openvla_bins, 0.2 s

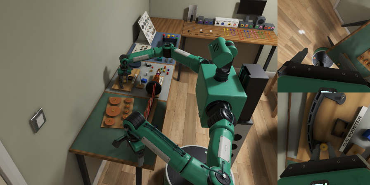R -123 -104 1860, -1 78 62, 97 -15 21, 26. L -20 284 982, -1 78 62, -46 -55 69, 110. Base. Camera 1116, 1 -78 -62

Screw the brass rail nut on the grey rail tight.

128 128 128 127 198 182 0 128 128 128 128 128 128 255 128 128 128
